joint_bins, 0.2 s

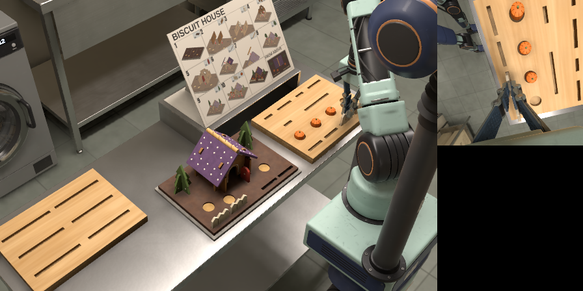R joints 32 46 -25 102 29 38 17, 347 -390 69, 0 -1 -100, 100 1 0, 7. Torso joints 451. Base. Camera -288 825 1196, 50 -51 -70, -71 -71 0

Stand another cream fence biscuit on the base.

124 120 124 130 124 134 131 15 128 128 128 128
